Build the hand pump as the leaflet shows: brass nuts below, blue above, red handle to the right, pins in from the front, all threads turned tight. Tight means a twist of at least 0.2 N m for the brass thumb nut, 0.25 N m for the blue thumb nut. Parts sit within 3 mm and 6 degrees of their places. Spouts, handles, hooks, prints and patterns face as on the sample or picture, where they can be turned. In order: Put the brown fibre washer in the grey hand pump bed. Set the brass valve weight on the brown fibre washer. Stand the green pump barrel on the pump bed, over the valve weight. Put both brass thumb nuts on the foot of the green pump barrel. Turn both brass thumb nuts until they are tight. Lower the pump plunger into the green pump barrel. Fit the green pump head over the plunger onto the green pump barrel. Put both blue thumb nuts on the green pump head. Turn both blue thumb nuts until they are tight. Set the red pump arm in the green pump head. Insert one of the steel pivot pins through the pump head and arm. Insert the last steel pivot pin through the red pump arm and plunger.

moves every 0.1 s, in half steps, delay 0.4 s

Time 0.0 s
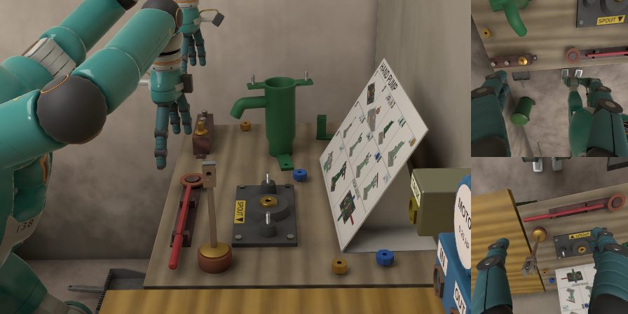C526 R464632538499600499517501599126t500425646i512574647m488574647e440586469 L467626624500600500483500402126t500575645i512426647m488426647e422591680

hold
R500494500e504506502 L500494500
R500482500e510512502 L498482501e503490500
R500466500e512508506 L498466501e503478500
R500454500499500498500e509496508 L500454500500500497500e502468499
R497448500e506488511 L500446500e505466496
R497456500e502484509 L498456501e503468497
R500462500e499480506 L500462500e502468499
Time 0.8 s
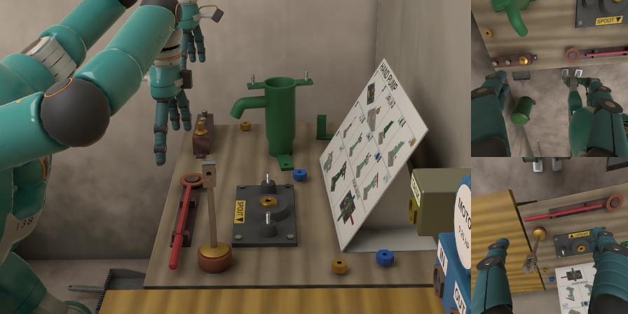C526 R464629538499600499517501599126t500425646i512574647m488574647e441587469 L467623624500600500482500402126t500575645i512426647m488426647e422590680

R500466500e498478504 L500464500e500466500
R500458500e497472505 L500458500e500462500
R500456500500500497500e495470507 L500458500e499460498
R500464500e494474505 L500464500e499464498
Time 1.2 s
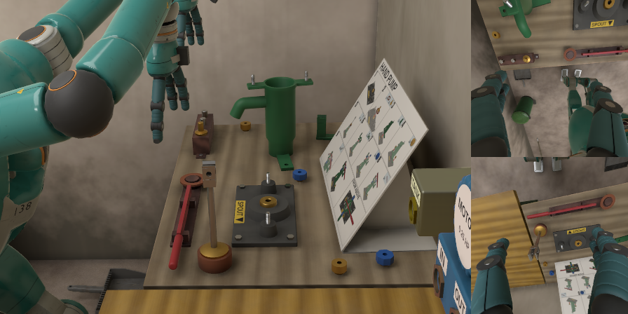C526 R463618539500600499517501599126t500425646i512574647m488574647e442585471 L466612624501600500482500402126t500575645i512426647m488426647e423583679

R500468500500500500500e493478508 L500466500e502470499
R501470502500500503500e492480509 L502470499e504470499
R503484500e492488506 L502484499501500502500e503476500
R503502500500500503500e498508504 L503500500e507496499
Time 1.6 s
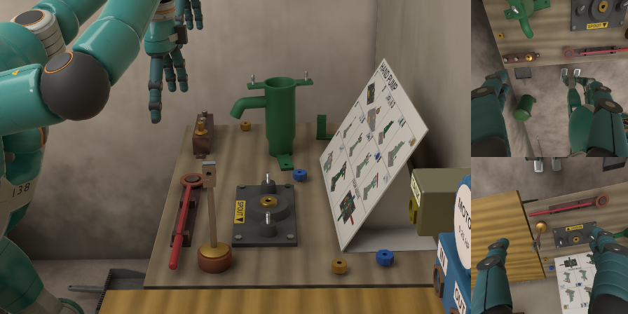C526 R463609539501600499517501599126t500425646i512574647m488574647e441578473 L466603624501600499482500402126t500575645i512426647m488426647e423575679

R502508499 L503506500500500503500
hold
hold
hold
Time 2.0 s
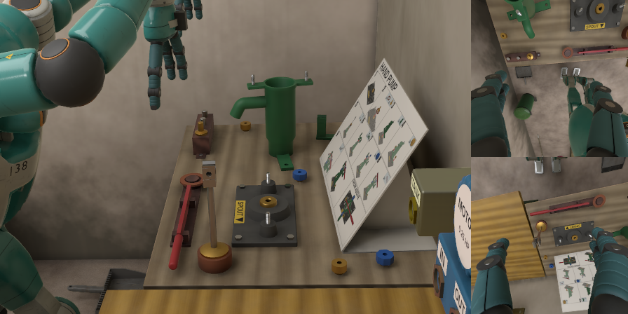C526 R463604539500600499517501599126t500425646i512574647m488574647e440574474 L466598624501600500482500402126t500575645i512426647m488426647e423568679

R498498494t500505500i500495500m500495500 L499508496t500495500i500505500m500505500
R494498487t500512500i500488500m500488500e492490481 L498522491502504499500t500488500i500512500m500512500
R490498475e485480466 L500544484502508499500t500488500i500512500m500512500
R485498463t500510499i500490499m500490499e478474454 L500564477500510500500t500490500i500511500m500511500
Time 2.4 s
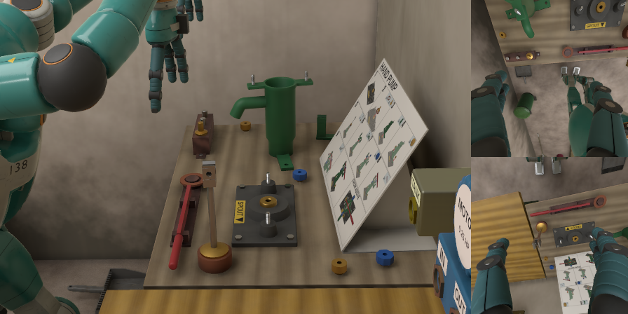C526 R464605539499600499517501599126t500425646i512574647m488574647e440576475 L467599624500600499482499402126t500575645i512426647m488426647e424570679

R481500454502500499500t500507500i500489500m500489500e470468444 L499582473500512500500t500493500i500511500m500511500
R478498451t500506500i500489500m500489500e464464439 L499590470499514498500t500494500i500511500m500511500
R479498448t500505500i500488500m500488500e459460443 L499596467499514498500t500495500i500511500m500511500
R477498446t500506500i500489500m500489500e456462446 L499596470500514500500t500494500i500511500m500511500
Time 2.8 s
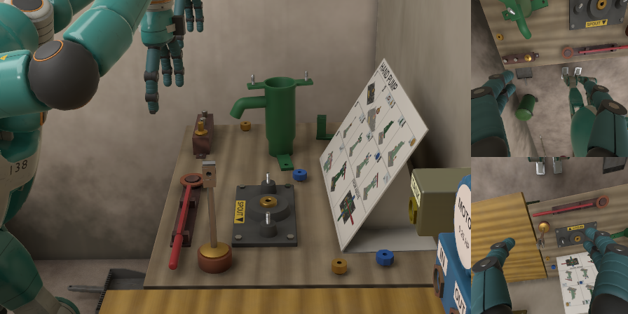C526 R462605534499600499517501599109t500436646i512562647m488562647e438574471 L467606622500600500479500402109t500564646i512438647m488438647e424571679

R477498446t500507500i500489500m500489500e456470448 L499594470500516500500t500493500i500504500m500504500
R477502446t500508500i500488500m500488500e460484450 L498596468500516500500t500492500i500504500m500504500
R479498448t500509500i500488500m500488500 L499592467500514497500t500491500i500504500m500504500
R477500446t500509500i500488500m500488500 L500594469502514499500t500501500i500501500m500501500
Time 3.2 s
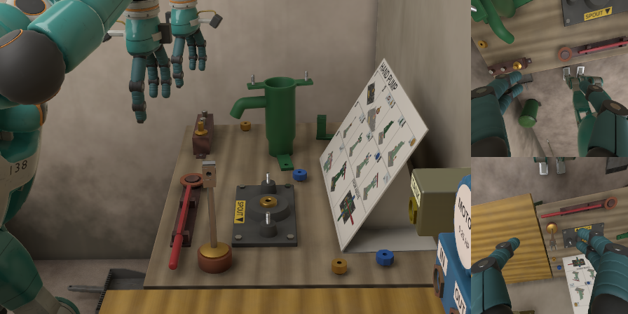C526 R457605523500600500517500598089t500444646i512550647m488550647e431566458 L466626615500600500469500405089t500556646i512450647m488450647e427576679

R477498446t500509500i500489500m500489500 L499592470500514500500t500494499i500508499m500508499
R477500446500500500500t500509500i500495500m500495500 L497588471499514498500t500500499i500502500m500502500
R477500446t500511500i500495500m500495500 L498576476499512498500t500496500
R477500446t500512500 L499562480500508500500t500496500i500502500m500502500e515532483
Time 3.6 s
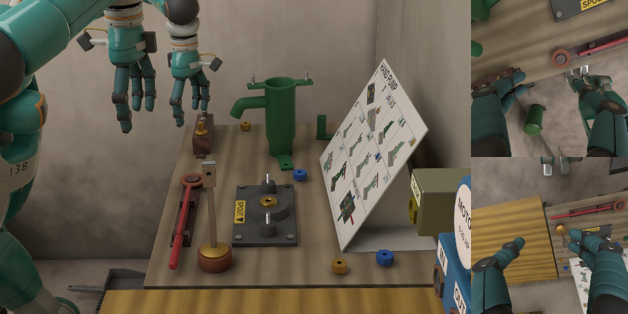C526 R452605512500600500517500598066t500453646i512536647m488536647e421562447 L466647608501600500458500409075t500547646i512456647m488456647e433586676

R479500448t500503499i500496499m500496499 L501544486500506500500t500497500i500499500m500499500
R479500448t500513497i500488497m500488497 L501526492
R479502448500500500500t500503499i500498499m500498499 L499512496500502500500
R480498449t500512498i500493499m500493499
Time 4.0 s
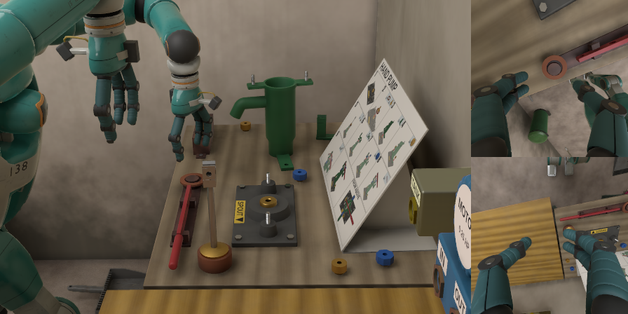C526 R447605500500600500517500599047t500464646i512528647m488528647e412564438 L465666602500600500450500414070t500546646i512459647m488459647e438597672

R479500452t500499501i500506501m500506501
R482500455i500505501m500505501
R483500460
R486500467
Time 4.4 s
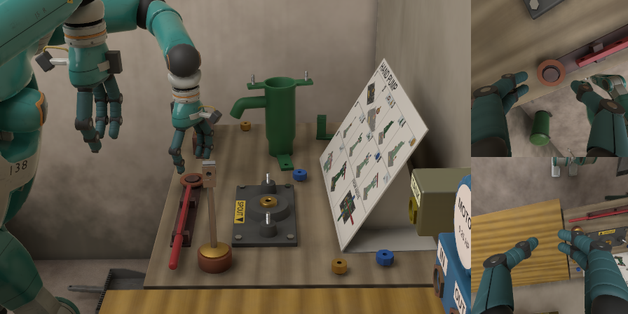C526 R443605488500600500517499599031t500474644i512521645m488521645e402565430 L465671600500600500447500415068t500543645i512458647m488458647e439601670

R490500478
R494500487
R498500494
hold
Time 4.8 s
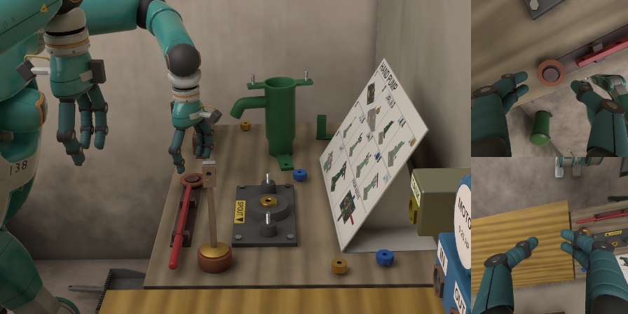C526 R439605479500600501517499599035t500473645i512526646m488526646e392565425 L465670600500600500447500415068t500543645i512458647m488458647e439601670

hold
L500506500
L500514497
L499526496
L499536496
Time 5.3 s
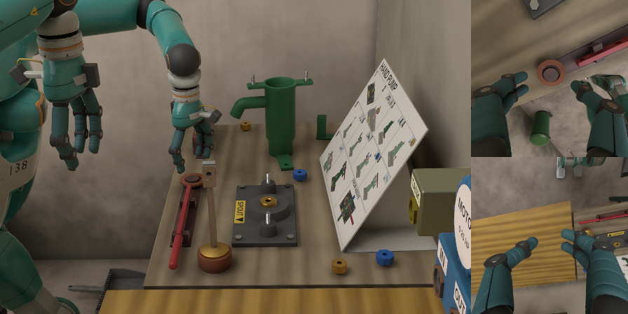C526 R437605476500600500517500599036t500473645i512526646m488526646e388566423 L465670600500600500447500415068t500543645i512458647m488458647e439601670

L499538498
L500534500
L500524500
L500512500
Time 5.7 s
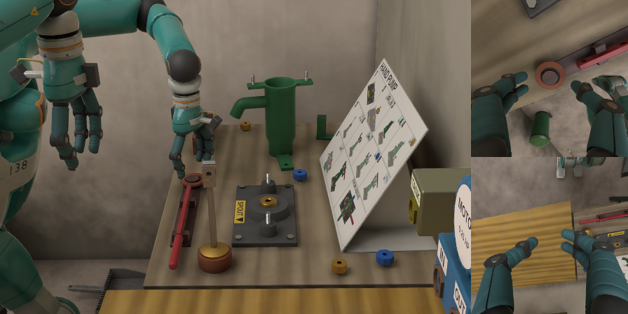C526 R437605476500600500517500599036t500473645i512526646m488526646e388566423 L465675599500600500447500415068t500543645i512458647m488458647e440603669

L500506500
hold
hold
Lt500496500i500504500m500504500
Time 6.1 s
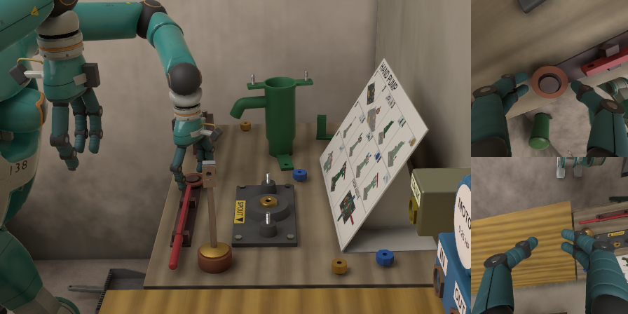C526 R437605477500600500517500599036t500473645i512526646m488526646e388566423 L465681599500600500447500415068t500543645i512458647m488458647e440607669

Lt500488500i500512500m500512500
Lt500488500i500512500m500512500
Lt500498500i500501500m500501500
Lt500497499i500501499m500502499
hold
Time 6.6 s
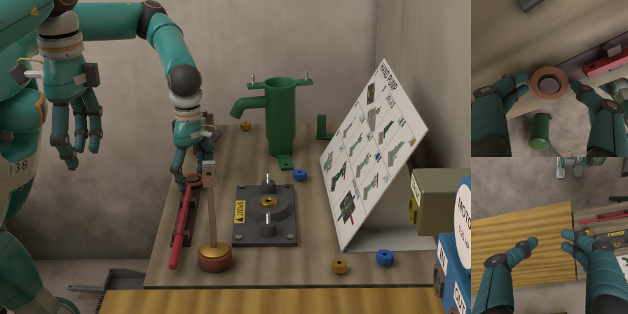C526 R437605477500600500517500599036t500473645i512526646m488526646e388566423 L465681599500600500447500415065t500541645i512460647m488460647e440607668

Lt500495499i500504499m500505499
hold
hold
L500492500i500503500
L500484500
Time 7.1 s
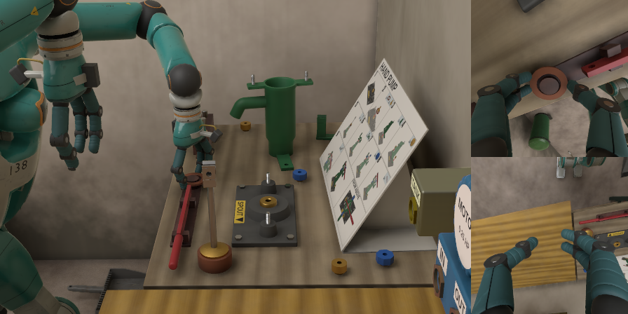C526 R437605477500600500517500599036t500473645i512526646m488526646e388566423 L465681599500600500447500415054t500536645i512465646m488464646e440607669

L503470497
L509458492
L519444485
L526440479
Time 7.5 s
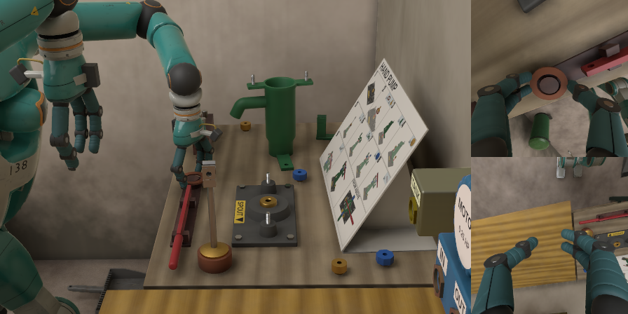C526 R437605477500600500517500599036t500473645i512526646m488526646e388566423 L465680599500600500447500415054t500536645i512466646m488465646e440607669

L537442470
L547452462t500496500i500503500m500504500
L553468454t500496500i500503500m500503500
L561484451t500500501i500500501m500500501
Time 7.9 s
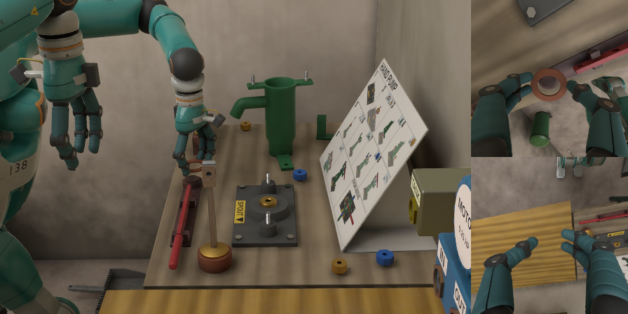C526 R437605477500600500517500599036t500473645i512526646m488526646e388566423 L468670597500600500447500415053t500535645i512467646m488465646e441603668

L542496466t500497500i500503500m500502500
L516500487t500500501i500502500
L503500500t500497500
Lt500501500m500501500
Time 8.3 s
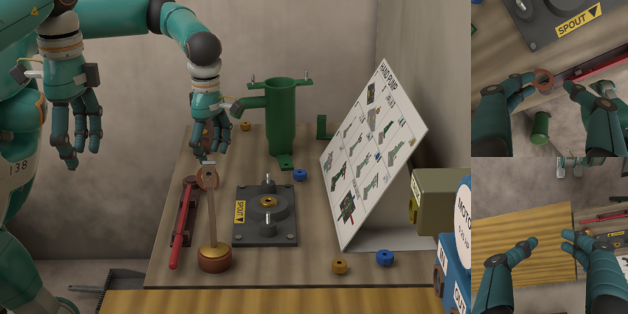C526 R437605477500600500517500599036t500473645i512526646m488526646e388566423 L479661588500600500447500415043t500530645i512470646m488470646e448601659

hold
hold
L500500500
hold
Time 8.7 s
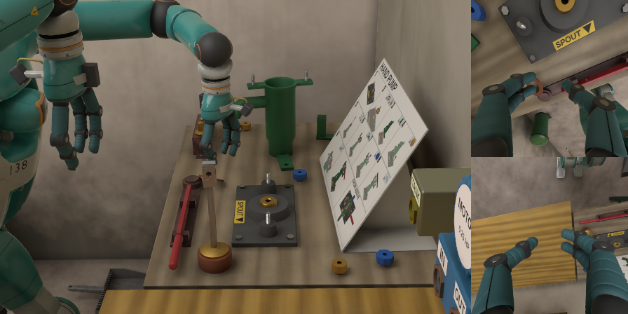C526 R437605477500600500517500599036t500473645i512526646m488526646e388566423 L483661585500600500447500415041t500529645i512471646m488471646e452602654

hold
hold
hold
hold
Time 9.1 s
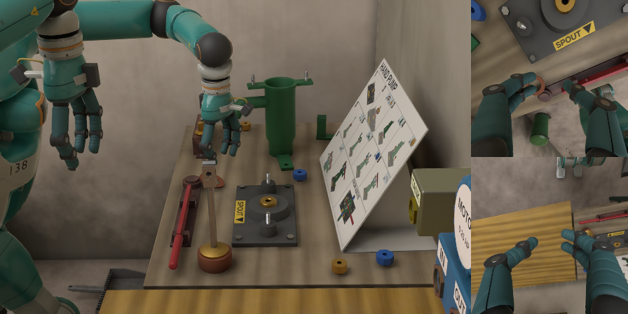C526 R437605477500600500517500599036t500473645i512526646m488526646e388566423 L483661585500600500447500415042t500530645i512471646m488471646e452602654

L500502503500496503500t500508500i500492500m500492500
L499504506500492503500t500513500i500486500m500486500
L499508508499488506500
L497510513499482508500i500492500
L498514517502476512500m500497500
L499516521502472512500
